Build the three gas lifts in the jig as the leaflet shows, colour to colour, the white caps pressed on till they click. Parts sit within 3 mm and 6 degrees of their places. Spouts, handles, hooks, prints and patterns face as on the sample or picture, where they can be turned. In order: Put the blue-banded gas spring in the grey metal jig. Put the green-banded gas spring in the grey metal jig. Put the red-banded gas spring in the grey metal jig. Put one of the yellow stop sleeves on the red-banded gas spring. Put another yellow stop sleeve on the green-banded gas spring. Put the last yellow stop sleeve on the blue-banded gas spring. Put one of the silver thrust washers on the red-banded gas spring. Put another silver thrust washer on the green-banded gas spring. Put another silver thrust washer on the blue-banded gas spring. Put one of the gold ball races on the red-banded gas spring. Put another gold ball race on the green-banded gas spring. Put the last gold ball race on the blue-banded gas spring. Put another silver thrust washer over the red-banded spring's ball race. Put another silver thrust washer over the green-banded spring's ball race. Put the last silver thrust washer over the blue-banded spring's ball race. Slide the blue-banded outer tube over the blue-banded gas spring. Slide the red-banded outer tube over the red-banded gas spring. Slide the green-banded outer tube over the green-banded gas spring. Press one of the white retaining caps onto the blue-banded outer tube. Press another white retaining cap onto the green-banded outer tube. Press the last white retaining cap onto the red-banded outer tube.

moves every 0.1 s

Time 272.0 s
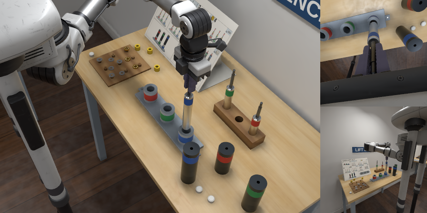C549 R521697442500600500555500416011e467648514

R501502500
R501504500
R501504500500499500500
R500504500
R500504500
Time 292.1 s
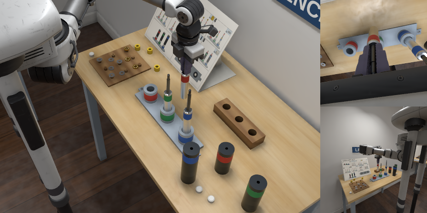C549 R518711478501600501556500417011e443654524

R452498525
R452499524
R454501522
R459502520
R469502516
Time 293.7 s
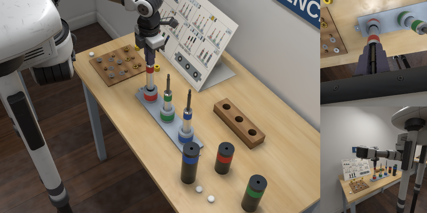C549 R491714491500600501556500417011e406658524

R500504500
R500504500
R500505500
R500505500e499508501
R500503500e501505500
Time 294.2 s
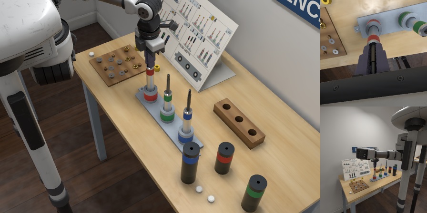C549 R491717491500600501556500417011e406660524

hold
hold
hold
hold
R500507500
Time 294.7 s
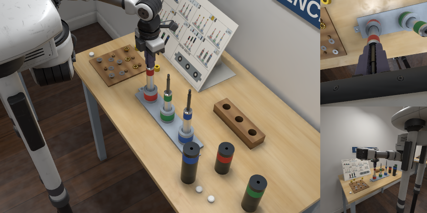C549 R491717491500600501556500417011e406660524

R500515500
R499520499
R499520500
R500519500
R500516500
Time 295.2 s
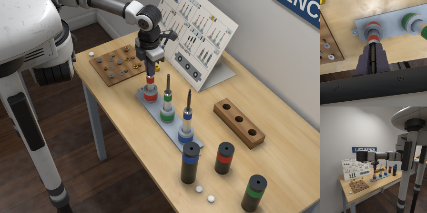C549 R491727491500600501556500417011e406665524

R500509500
hold
hold
R500500499500500500519
hold
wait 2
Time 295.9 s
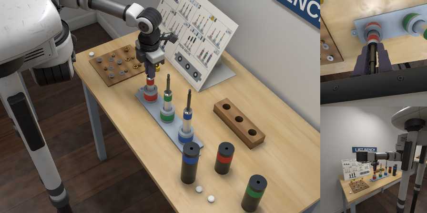C549 R491729491500600501556501417023e407666524

hold
hold
hold
hold
R500489501
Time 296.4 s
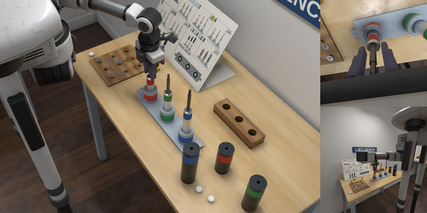C549 R491729491500600500556500417030e407666524

R500477501
R500465500
R500461500
R504469503
R509483507500500500508
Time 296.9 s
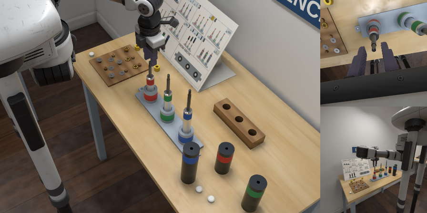C549 R492713492500600501556500417030e407658524

R513502515
R514518523
R510531531
R506537537
R502540540
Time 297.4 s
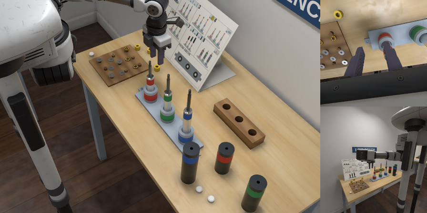C549 R497725507500600500556500417038e408663524

R501541541
R500541541e495525498
R500540540
R500539538
R500537536
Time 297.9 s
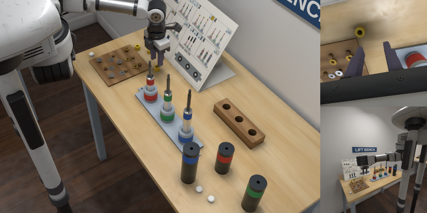C549 R496746528500600500556500417038e407674524

R501528528
R501519519
R500509509
R500503503
hold
hold
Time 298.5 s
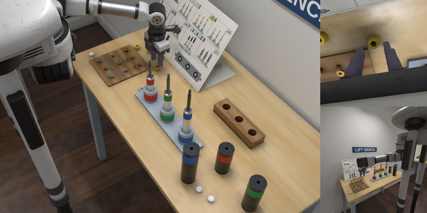C549 R496753535500600501556501417038e408678523

R500508500
R500515500
R500518500
R500515501
R500509500
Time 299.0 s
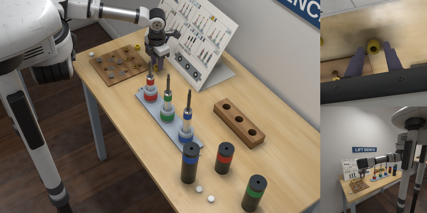C549 R496760535500600501556501417038e409681523

hold
hold
R500500500500500500462
hold
hold
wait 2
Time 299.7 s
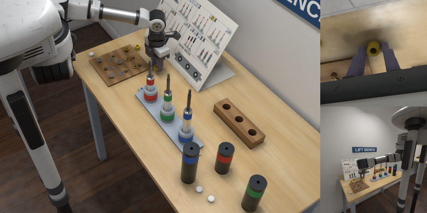C549 R496761535500600501556501417032e409681523

hold
hold
hold
R500489500
R500478500
R500466500e496486502
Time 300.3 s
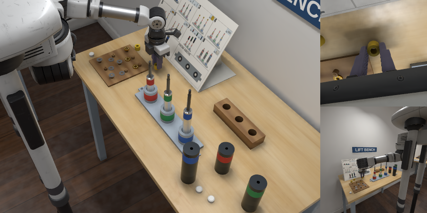C549 R496758535500600501556501417023e409679523

R500459500e497483502
R500455500
R500454501
R500456500
R500456500
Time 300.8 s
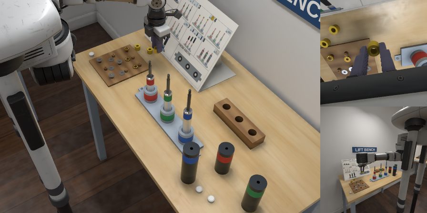C549 R496734535500600501556501417023e407668524

R500456500
R500455500
R500455500
R500456500
R499457495
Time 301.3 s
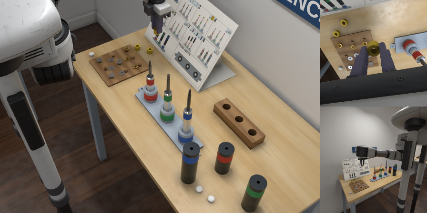C549 R497710534501600501556500417023e406656523

R499460488
R498469474e500488498
R496479461e499492498
R495490452e497493498
R495497448e499493498
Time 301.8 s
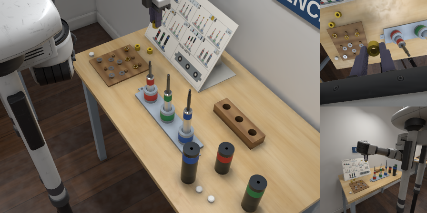C549 R495696519500600501556501417023e405649522

R496502447
R496505448
R496514456
R497523466
R498525480
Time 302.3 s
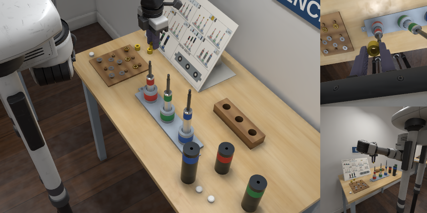C549 R494700497500600501556501417023e407648523

R500521492
R500512498
hold
hold
hold
R499501500
